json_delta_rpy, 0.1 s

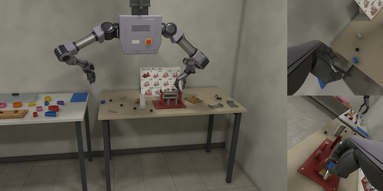R 273 -402 162, -11 1 -99, -7 100 2, 25, tips 15 27 124, 22 67 126, 5 67 125, -12 66 122, -31 63 109. L 318 385 231, 1 0 -100, -94 34 -1, 31, tips 15 -24 124, 23 -70 125, 5 -70 125, -13 -70 121, -33 -71 109. Base. Camera -1705 187 822, 93 -12 -34, -13 -99 0

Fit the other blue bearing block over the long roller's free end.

{"right": {"position": {"x": 0.2, "y": 0.8, "z": 12.5}, "grip": 0.31, "little": {"little_x": -0.2, "little_y": 3.1, "little_z": 0.0}}}
